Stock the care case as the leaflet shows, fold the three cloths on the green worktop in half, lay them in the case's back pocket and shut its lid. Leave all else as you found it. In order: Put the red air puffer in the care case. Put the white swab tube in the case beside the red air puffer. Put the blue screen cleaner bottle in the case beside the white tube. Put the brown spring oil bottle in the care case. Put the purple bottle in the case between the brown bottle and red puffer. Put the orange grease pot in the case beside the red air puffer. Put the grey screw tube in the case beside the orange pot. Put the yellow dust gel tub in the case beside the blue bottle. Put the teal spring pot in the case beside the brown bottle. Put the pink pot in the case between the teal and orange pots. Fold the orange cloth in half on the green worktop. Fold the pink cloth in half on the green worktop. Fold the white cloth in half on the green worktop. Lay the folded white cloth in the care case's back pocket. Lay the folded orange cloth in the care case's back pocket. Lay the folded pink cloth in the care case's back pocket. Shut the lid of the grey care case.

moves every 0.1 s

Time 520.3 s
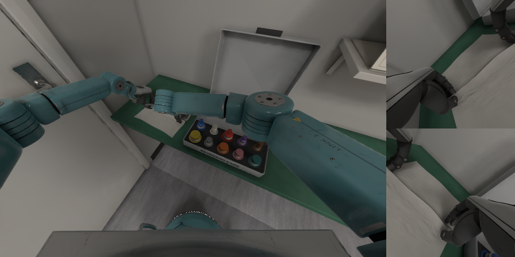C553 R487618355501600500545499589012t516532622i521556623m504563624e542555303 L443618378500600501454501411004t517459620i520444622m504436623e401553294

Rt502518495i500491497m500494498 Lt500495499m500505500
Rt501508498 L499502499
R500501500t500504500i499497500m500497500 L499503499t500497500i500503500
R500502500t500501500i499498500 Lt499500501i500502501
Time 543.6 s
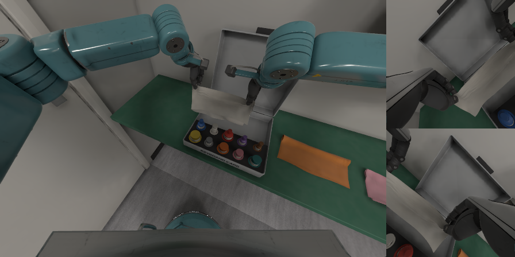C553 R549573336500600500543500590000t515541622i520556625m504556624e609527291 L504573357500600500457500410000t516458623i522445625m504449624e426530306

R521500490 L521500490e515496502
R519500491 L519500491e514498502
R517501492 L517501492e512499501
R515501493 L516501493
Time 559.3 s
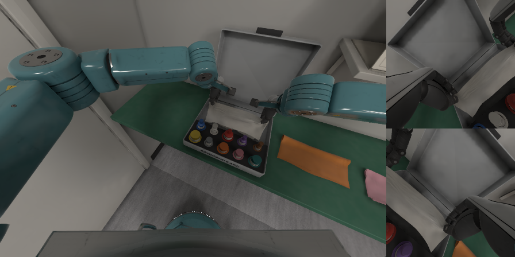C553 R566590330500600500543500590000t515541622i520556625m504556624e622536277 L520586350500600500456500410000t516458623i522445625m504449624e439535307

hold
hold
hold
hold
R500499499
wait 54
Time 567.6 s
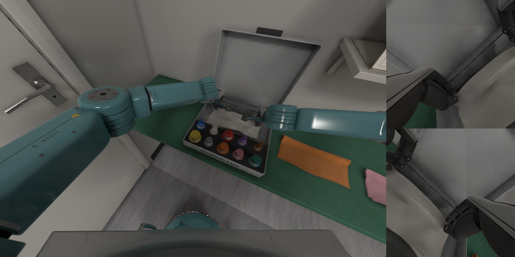C553 R572612343506599511543487589000t515541622i520556625m504556624e620546280 L529611368505599511457513411000t516458623i522445625m504449624e453553304

R501505504 L503506505501500499500
R500503502501500500500 L502504503
L501502502501500500500
hold
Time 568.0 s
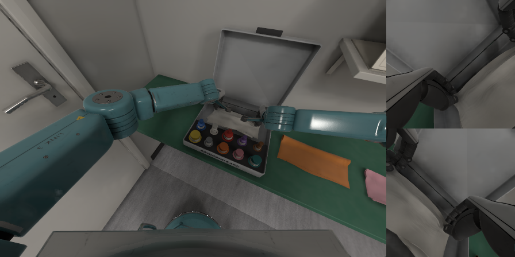C553 R572613344506599512543486589000t515541622i520556625m504556624e619546280 L530613369506599513457514411000t516458623i522445625m504449624e455554304

hold
L500501500
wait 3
Rt502512495i500490496m500497499
Rt501501499i501499499m500504500
Rt500488501i501510500m500511501
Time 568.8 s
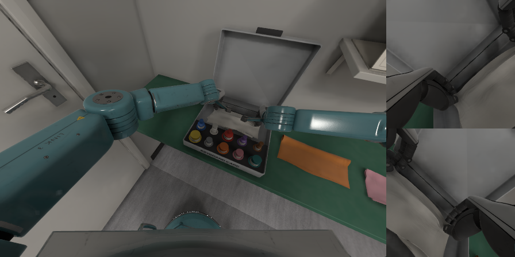C553 R572613344506599512543486589002t516540622i521557624m504558624e619546280 L530613369506599513457514411000t516458623i522445625m504449624e455554304

Rt500484502i500513501m500512501
Rt499484502i500513501m500509501
Rt500492501i500506501
hold
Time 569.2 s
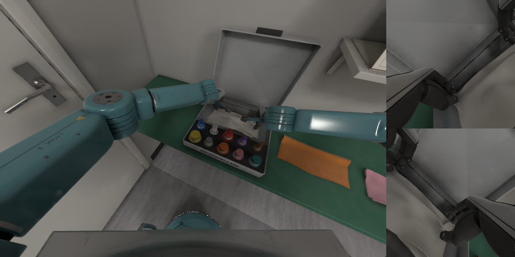C553 R572613344506599512543486589030t515524624i521570626m504569625e619546280 L530613369506599513457514411000t516458623i522445625m504449624e455554304

hold
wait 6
R501498501t500502500i500498500
R501496502t500506499i500495499m500499500
R500494503t500502500i500497500m500498500
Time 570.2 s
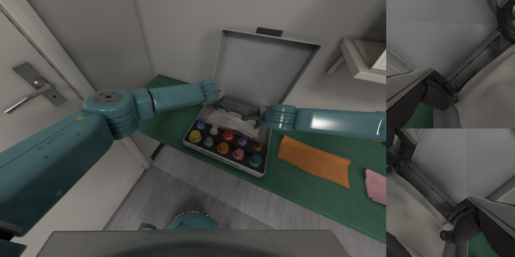C553 R573612344506599512543486589025t515527624i521566625m504569625e619546280 L530613369506599513457514411000t516458623i522445625m504449624e455554304

R499493504t500503500i500497500m500499500
R497494505501500501500t500508498i500495498m500497499
R495496505501500502500t500499500i500501500m500499500
R493499505501500502500
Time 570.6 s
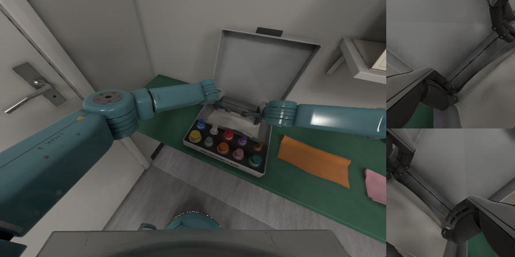C553 R571610347504599513543486589021t515530623i521565625m504567625e619545281 L530613369506599513457514411000t516458623i522445625m504449624e455554304

R493500506501500502500
R493501505501500503500
R494502505501500503500
R496505504
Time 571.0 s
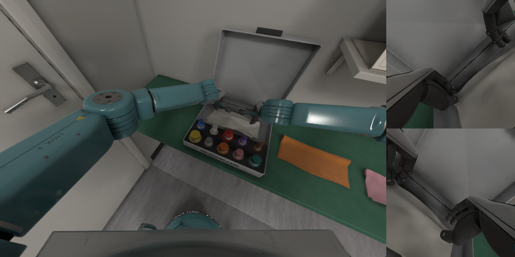C553 R568611349500599515544487589025t515527624i521567625m504567625e617546282 L530613369506599513457514411000t516458623i522445625m504449624e455554304

R497508502501500501500
R499509500
R500508500
R500507500
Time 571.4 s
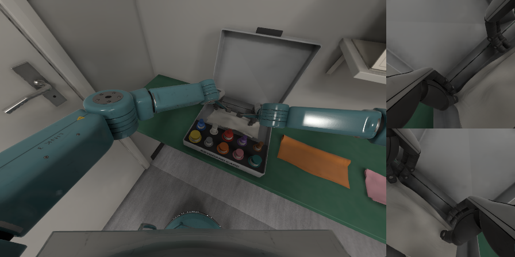C553 R568614349500599515544486589025t515527624i521567625m504567625e617548283 L530613369506599513457514411000t516458623i522445625m504449624e455554304

R500505500
hold
hold
hold
Rt500496500i500504500m500504500 L500498500
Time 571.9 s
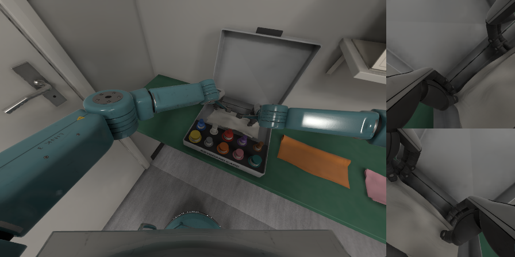C553 R568615349500599515544486589025t515527624i521567625m504567625e616548283 L530613369506599513457514411000t516458623i522445625m504449624e455554304

R500499500 L500495500
R500498500499500500500 L500491499499500500500
R500497500 L501489498498500501500
R500495500 L501488498
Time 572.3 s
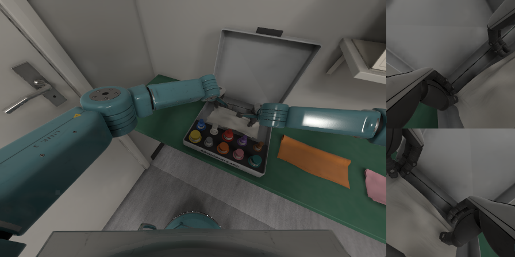C553 R568614349500599514544487589033t515523624i521571625m504571625e616548283 L530609369505599511457512410000t516458623i522445625m504449624e455553304

R500494499499499501500 L501488498
R499494499 L500488499499500501500
R499495500499500501500 L501488499498500501500
R500495500 L501488498
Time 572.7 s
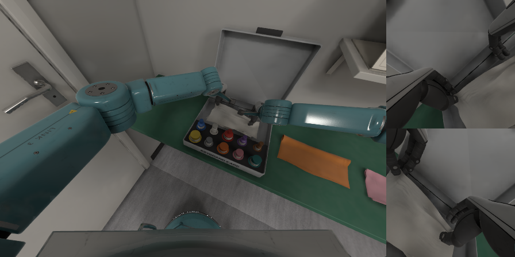C553 R567612349498599513544489589033t515523624i521571625m504571625e617547282 L530604368504599509457510410000t516458623i522445625m504449624e455550305

R500495500498500500500 L501488498499500500500
R500495499 L501488499499500500500
R500496499 L501488499498500501500
R500497500499500501500 L501489499
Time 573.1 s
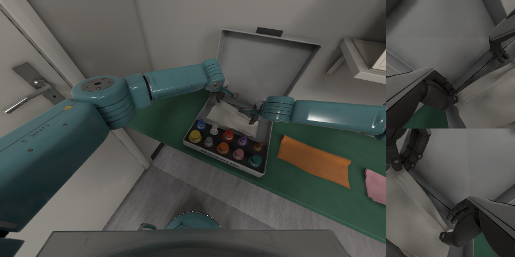C553 R567610348498599511544490590033t515523624i521571625m504571625e617546282 L531599367504600507457508410000t516458623i522445625m504449624e455547305

R500497500 L500489499499500501500
L500492499
R499499500 L500495499499500500500
L500498500
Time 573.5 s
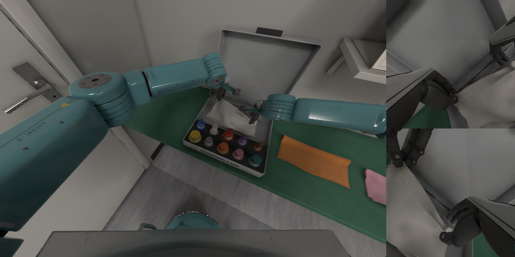C553 R567609348498599511544491590033t515523624i521571625m504571625e618545282 L531596367503600506457507410000t516458623i522445625m504449624e455545306

hold
hold
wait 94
R500498498498500501500t500504500i500495500m500496500
R499497496495499501500t500510500m500490500 L500502499
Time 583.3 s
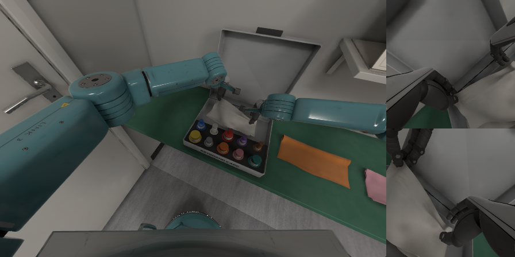C553 R567609348497599510544493590031t515524624i521570626m504570625e618545282 L531596367503600506457507410000t516458623i522445625m504449624e455545305

R499496495492499501500i500494500m500490500e500491502 L500503498
R498496494491500502500t500503500i500494500m500495500 L499505498
R498499493493500502500t500503500i500495500m500497500 L499505498
R498503493496500501500t500503499i500497499 L500505498
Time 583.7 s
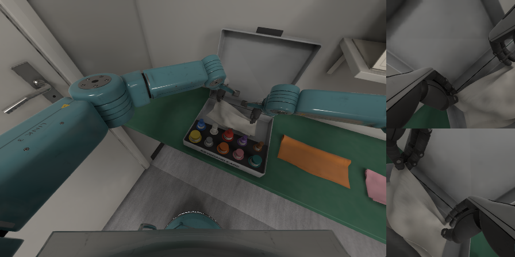C553 R566608345495600498543504590015t515531624i521562626m504561625e618542283 L530597366503600506457507410000t516458623i522445625m504449624e454546305

R499506494t500500501i500498500m500499500 L500505498
R499509496t500501500i500497500m500499500 L499506498e498499500
R499510498t501508498i500493498m500497499 L499506497
R499510499t500501500i500501500m500501500 L500505498
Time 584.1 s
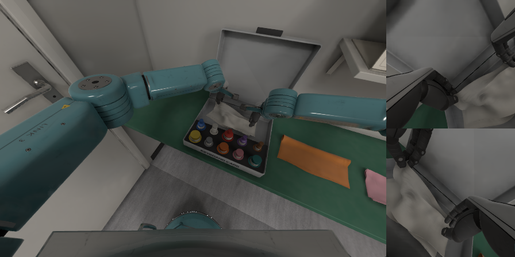C553 R566611343495600497543505590009t515535624i521558625m504559625e617543283 L530600365503600506457507410000t516458623i522445625m504449624e454546306

R500510500i500503500m500501500 L499505498
R500509500i500504501 L499504498
R500507500
R500505500 L500502500
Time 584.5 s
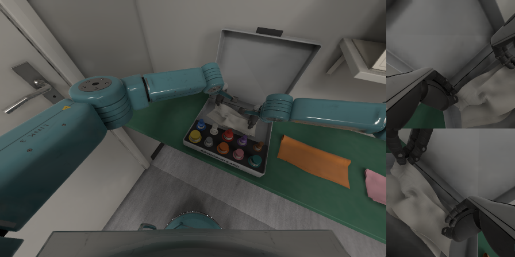C553 R566615343495600497543505590012t515534624i521560625m504560625e617545283 L530601365503600506457507410000t516458623i522445625m504449624e453547306

L500501500
R500501500
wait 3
R500501500
hold
R500502500
Rm500501501
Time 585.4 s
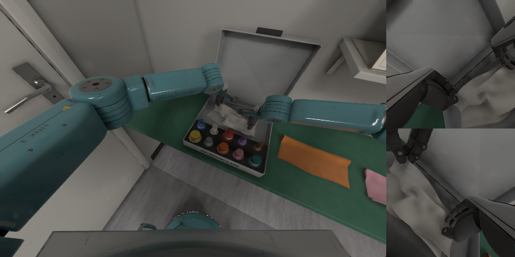C553 R566616343495600497543505590012t515534624i521560625m504560625e617546283 L530602365503600506457507410000t516458623i522445625m504449624e453548306

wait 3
R499502499
R499502497
R498501495
R498501494
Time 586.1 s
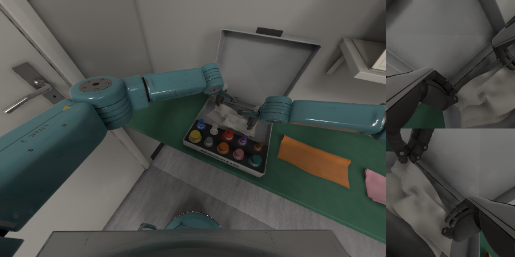C553 R565616342495600497543505590012t515534624i521560625m504560625e617546283 L530602365503600506457507410000t516458623i522445625m504449624e453548306

R498502495
R498502495
R497502494m499502501
R497501494
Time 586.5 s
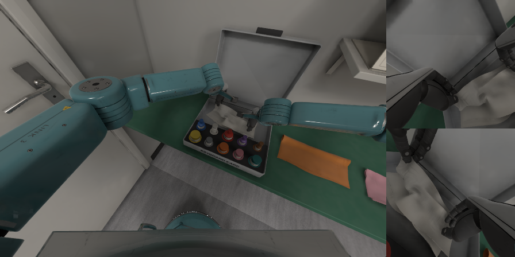C553 R564616340495600498543504590012t515534624i521560625m504560625e617546283 L530602365503600506457507410000t516458623i522445625m504449624e453548306

R498501495
R498502495m500501501
R498502494
R498501494
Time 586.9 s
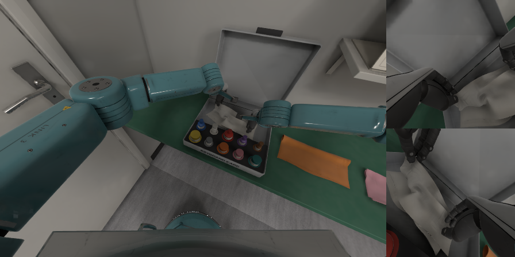C553 R563616338495600498543504590012t515534624i521560625m504561625e617546283 L530602365503600506457507410000t516458623i522445625m504449624e453548306

R498502495m501501501
R497502495
R497501494
R497501495
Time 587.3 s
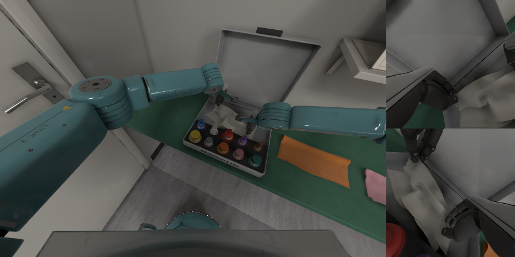C553 R562615336495600497543505590012t515534624i521560625m504561626e617546282 L530602365503600506457507410000t516458623i522445625m504449624e453548306

R499502496
R499502498m499500500
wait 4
Rm501500500
hold
hold
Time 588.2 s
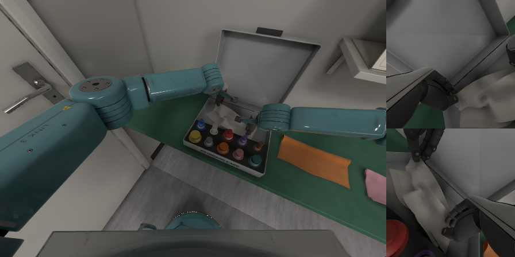C553 R562616335495600497543505590012t515534624i521560625m505560625e617547282 L530602365503600506457507410000t516458623i522445625m504449624e453548306

hold
hold
hold
hold
Rm499501501
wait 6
Rm500502501
hold
hold
hold
hold
Rm501502501
hold
hold
R500499500t500498500i500502500m500504501 L500499500
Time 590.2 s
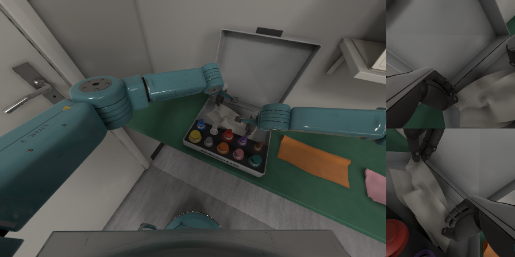C553 R562616335495600497543505590012t515533624i521560625m505560625e617547282 L530602365503600506457507410000t516458623i522445625m504449624e453548306

R500496500t500495500i500505500m500508501 L500497499
R500492501m499508501 L500495498
R500489502501500501500m499504500 L500493498
R501488503m500499499 L500491497499501501500
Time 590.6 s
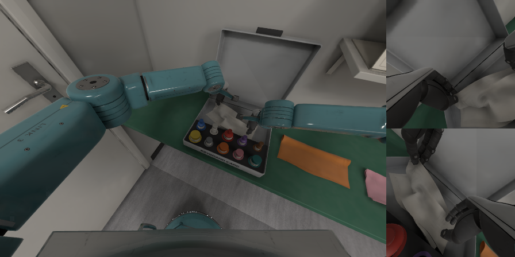C553 R562612336494600498543505590023t515529624i521565625m504568626e618545282 L530599364503600506457507410000t516458623i522445625m504449624e453547306

R501489504501500501500 L501491497
R501491507502500501500 L501491497
R500492509502500501500m500499500 L501492497
R500493510502500501500 L500492497499500501500
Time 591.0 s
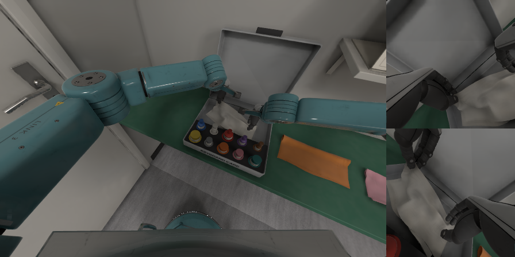C553 R562608339492600500543503590022t515529624i521565625m504566625e618544282 L530596362502600505456505410000t516458623i522445625m504449624e452545306

R500494510502500501500 L500491497
R501495509502500501500 L501492497499500500500
R501495508502500501500 L500494497
R500496506 L500496498
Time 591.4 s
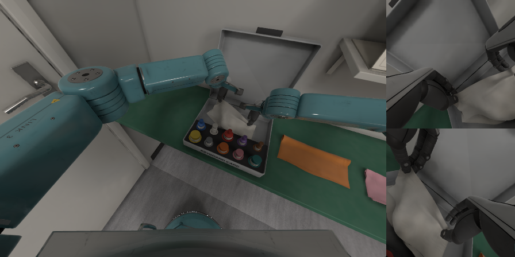C553 R562606343491600503543501590022t515529624i521565625m504566625e618543282 L530592361502600504456504410000t516458623i522445625m504449624e452543306

R500498504501500501500 L500497499
R500499502
R500500501
hold
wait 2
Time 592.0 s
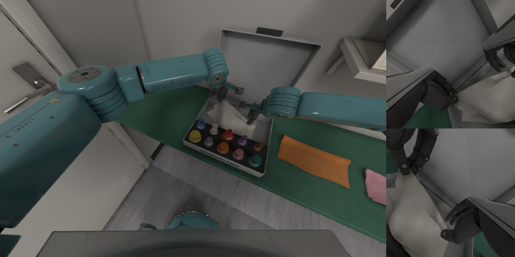C553 R562605344490599504543501590022t515529624i521565625m504566625e618543282 L530592361502600504456504410000t516458623i522445625m504449624e452542306

R501499502502500502500t500501500i500499500m500499500
R502499504503500505500t500502500
R504498506504501508500t501508498i500495499m500497499
R504498507505501510500t500501500i500499500m500499500
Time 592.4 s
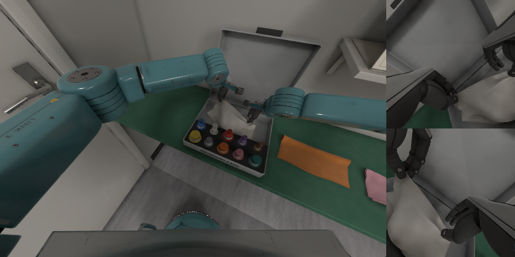C553 R562605345484598507543500590018t515531624i521564625m504564625e620543279 L530592361502600504456504410000t516458623i522445625m504449624e452542306

R504500508505500510500t501507498i500496499m500497499
R502503507504500508500t500498501i500500501m500499501
R500506504503500504500t500502500i500498500m500499500
R498508502t500508498i499494498m500497499
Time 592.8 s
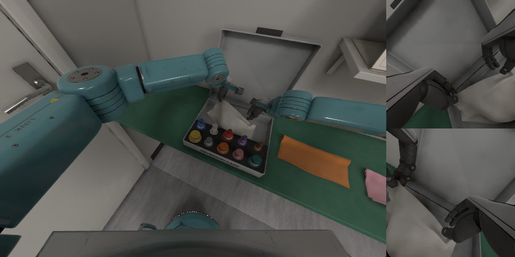C553 R563606348473595513544500590013t516534624i521562625m504562625e623545276 L530592361502600504456504410000t516458623i522445625m504449624e452542306

R497510501t499498501i500501500m500499500
R497510501i500502501
R497510501
R498509501
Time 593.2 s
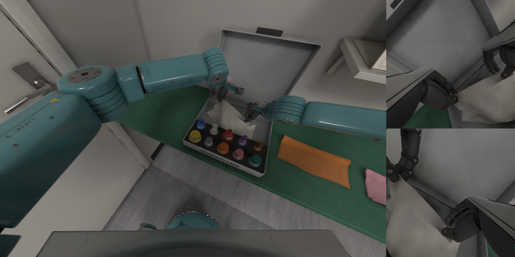C553 R562610349473595514543500590014t515533625i521562625m504561625e621547277 L530592361502600504456504410000t516458623i522445625m504449624e452542306

R498507501
R499505501
hold
hold
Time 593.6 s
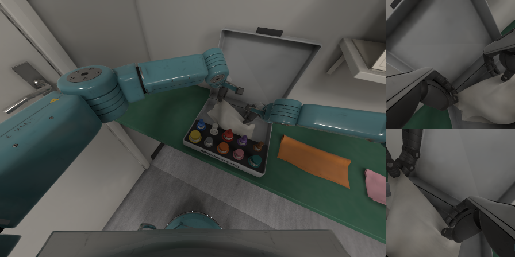C553 R561612349473595514543500590015t515532625i521562626m504561625e621548278 L530592361502600504456504410000t516458623i522445625m504449624e452542306

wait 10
R499501500
R499502500499500499500
R499504500499500498500
R498504500499500498500
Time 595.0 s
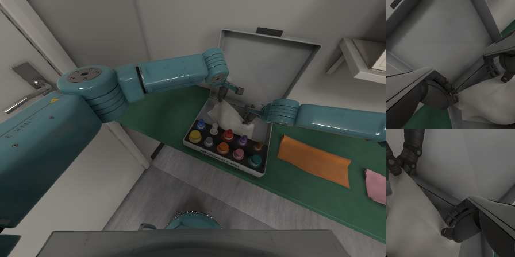C553 R561613349475596513543500590015t515532625i521562626m504561625e620548278 L530592361502600504456504410000t516458623i522445625m504449624e452542306

R498504500498500498500
R499504500498500498500
R499504500499500498500
hold
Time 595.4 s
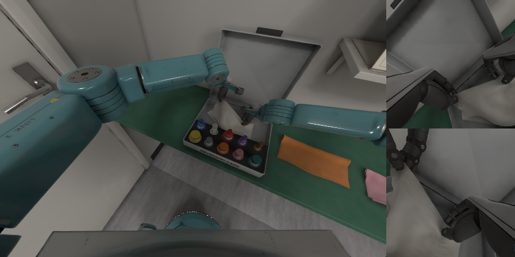C553 R560615349477597511543500590015t515532625i521562626m504561625e619549280 L530592361502600504456504410000t516458623i522445625m504449624e452542306

R500502500500500499500
R500501500t501500500
Rt501500499
hold
hold
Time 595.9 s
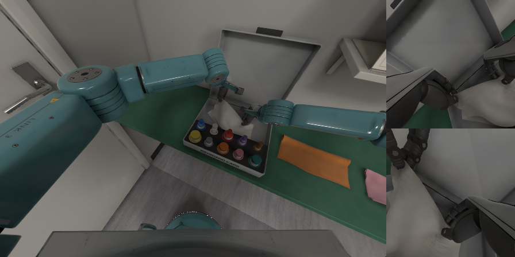C553 R560615349478597511543500590014t515532624i521562626m504561625e618549280 L530592361502600504456504410000t516458623i522445625m504449624e452542306

hold
Rt500500501
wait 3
R500500500499500500500
R500500500496499500500
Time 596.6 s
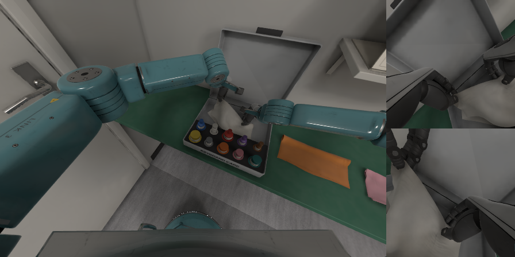C553 R560615349478597509543501590014t515532625i521562626m504561625e618549281 L530592361502600504456504410000t516458623i522445625m504449624e452542306

R499499501493499500500
R499499501492499500500
R499499501490498501500e495491508
R499500501489498501500
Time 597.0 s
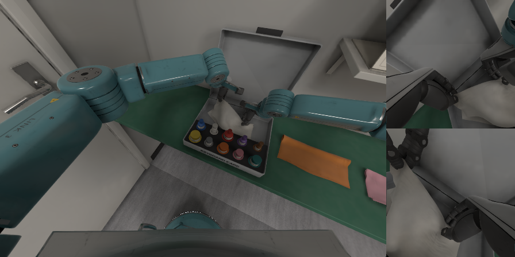C553 R560615349477597496541514590014t515532625i521562626m504561625e617546283 L530592361502600504456504410000t516458623i522445625m504449624e452542306

R499499501490498500500
R499499500490498500500
R499499501490499500500
R499500502490499500500
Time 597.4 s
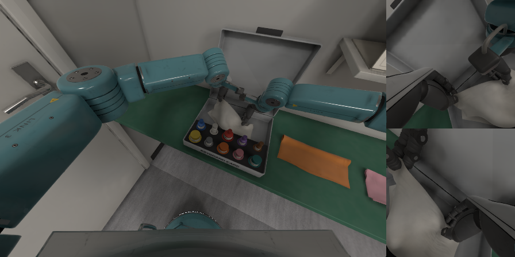C553 R559615348477595481539527588014t515532625i521562626m504561625e614544286 L530592361502600504456504410000t516458623i522445625m504449624e452542306

R499500501491498500500
R500500500494499500500
R500500500497500500500
hold
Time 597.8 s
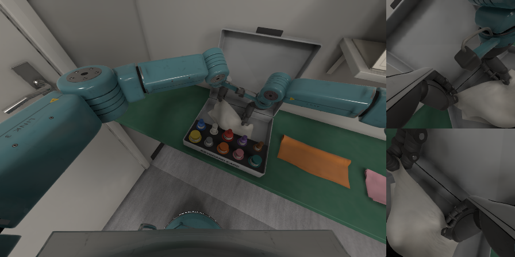C553 R559615348477594473538534586014t515532625i521562626m504561625e611544289 L530592361502600504456504410000t516458623i522445625m504449624e452542306

hold
R500499500500500501500t500498500i500502500m500502500 L501498500
R501498501501500502500t500496500i500504500m500504500 L501496500
R501497501501500502500 L501495500
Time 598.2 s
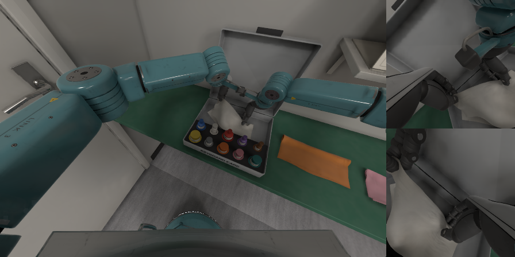C553 R560614349476593474537534586019t515530625i521564625m504564625e612544288 L530591361502600504456504410000t516458623i522445625m504449624e452542306

R501497501502500503500 L501495501
R500496502502500504500 L501494501
R501496501502500504500 L502494500499499501500
R501496501502500503500 L502495500
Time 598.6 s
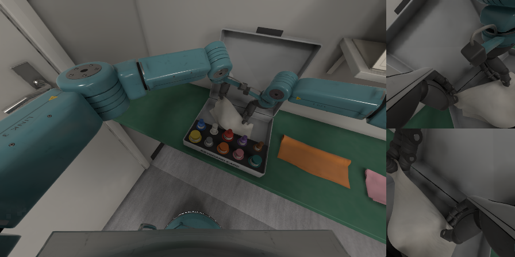C553 R560612349471593476536534587022t515528625i521565626m504565625e614544286 L531588361501600503457503410000t516458623i522445625m504449624e453541306

R500496501501500503500 L501495500
R500497501501499503500 L500496500
L500497501
L501498500
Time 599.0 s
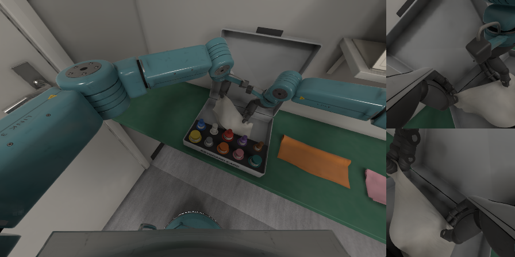C553 R560611350468592477534534588022t515528625i521565626m504565625e615544285 L531587361501600503457503410000t516458623i522445625m504449624e454540306

L501499500
hold
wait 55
Rt500497500i500502500m500503500
R499500501501497499500t500496500i500504500m500504500
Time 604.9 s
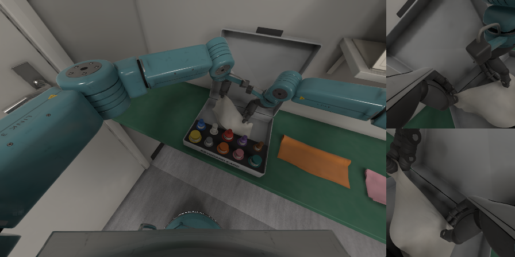C553 R560611350468592477533533588025t515527625i521566626m504567625e615544285 L532587361501600503457503410000t516458623i522445625m504449624e454540306

R499500501502493499500
R498500500502491498500
R498501500502489497500
R498501500503488497500
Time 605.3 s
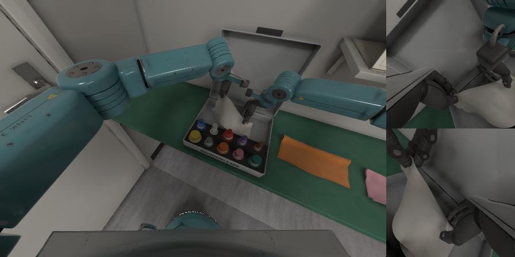C553 R559612350475594476521529593030t515525625i521569626m504569625e615544285 L532587361501600503457503410000t516458623i522445625m504449624e454540306

R498501500503489498500
R498500500503489498500
R498500501503488497500
R499501501503488497500
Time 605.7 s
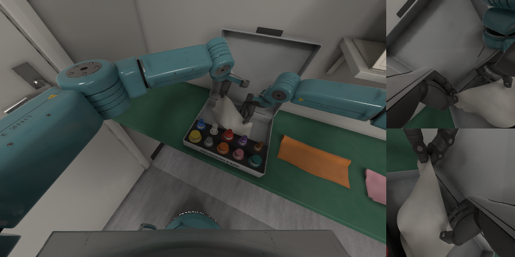C553 R558612350483596477505525597030t515525625i521569626m504569625e615544285 L532587361501600503457503410000t516458623i522445625m504449624e454540306

R498502500502490498500
R499503499502492498500
R499504499501494498500
R499504498
